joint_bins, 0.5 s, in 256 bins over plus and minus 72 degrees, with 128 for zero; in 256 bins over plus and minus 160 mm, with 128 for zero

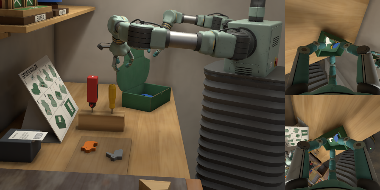R joints 95 46 -90 72 -88 85 -31, 621 -243 1100, 17 52 -83, -84 -37 -40, 34, tips 0 -26 146, 21 12 146, -22 13 146. L joints 95 41 -91 88 -95 72 -6, 603 136 1088, 22 -49 -84, 81 -39 44, 43, tips 0 30 146, 25 -15 146, -25 -14 146. Torso joints 427. Base. Camera -313 1636 1438, 45 -85 -27, -88 -48 5

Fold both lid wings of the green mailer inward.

128 127 128 126 128 129 120 68 128 128 128 128 128 128 128 127 127 128 127 129 119 133 132 115 57 128 126 128 126 130 127 130 130 127 128 128 128 128
